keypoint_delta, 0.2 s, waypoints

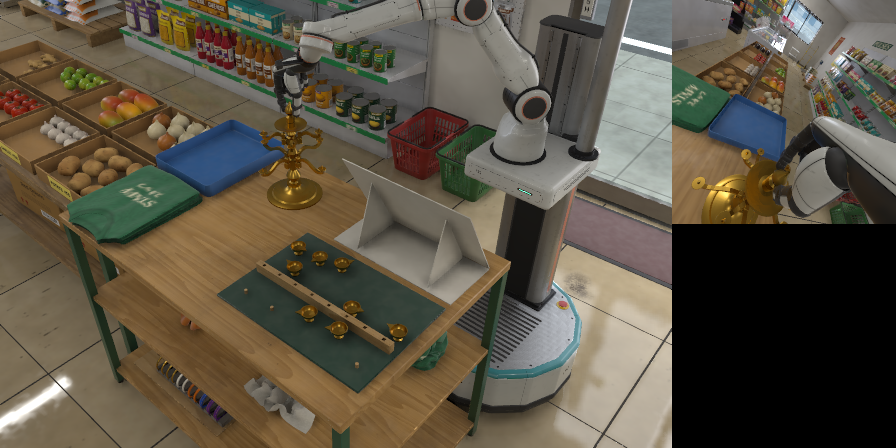R -150 908 1767, -1 100 0, -55 0 84, 11, tips 15 43 177, 28 88 179, 9 63 99, -14 58 88, -31 57 79. Base. Camera 2041, -1 61 79, 100 1 0

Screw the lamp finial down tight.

R500500500495500509507500490t509506498i495495499m500500500r500500500l501501500 B500500500
